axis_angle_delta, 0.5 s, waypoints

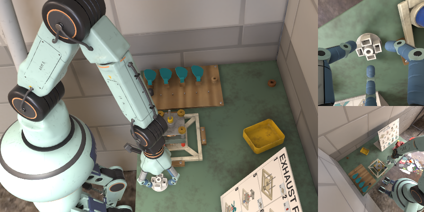R 255 -220 31, 1 0 -100, 94 34 0, 58, tips 0 -37 146, 32 19 147, -32 18 147. Base. Camera 215 -779 1035, 8 64 -77, 96 -25 -10

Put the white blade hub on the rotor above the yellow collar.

position: 0.0 0.1 -1.7; rotation: -0.19 -0.98 -0.04 0.1; thumb: 0.0 0.0 0.0; index: 0.0 0.0 0.0; middle: 0.0 0.0 0.0
base: 0.0 0.0 0.0
